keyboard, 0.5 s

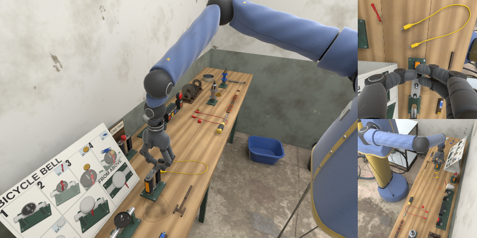R -77 623 625, 0 100 -1, 91 0 -41, 0, tips 0 -12 159, 15 6 158, -15 13 161. Base. Camera 736, 1 54 84, 100 -2 0

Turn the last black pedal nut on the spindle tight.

> a7 s1 q51 thumb 0 4 -1 index 0 -1 2 middle 0 -5 -1
